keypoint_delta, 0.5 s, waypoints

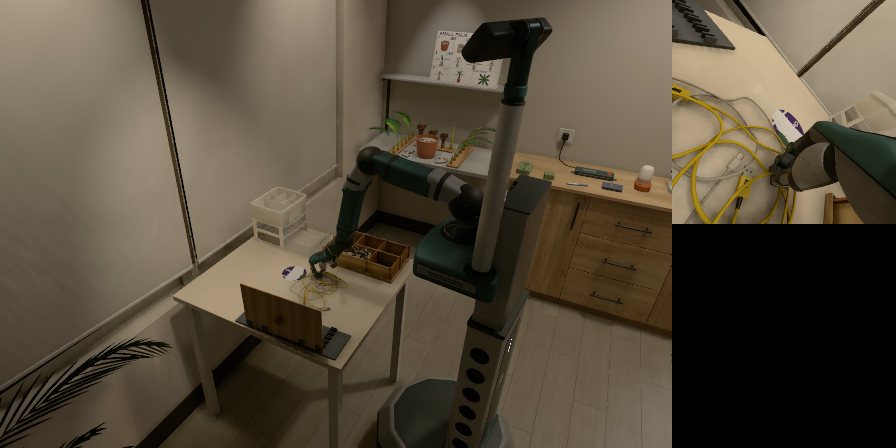R -71 1136 1516, 4 100 9, -91 0 42, 0, tips 15 42 125, 24 49 125, 9 50 126. Base. Camera 1151, 0 51 86, 100 0 0

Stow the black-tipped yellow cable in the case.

R460327493581475495581489485t503522491i497492497m497489494 B500500500
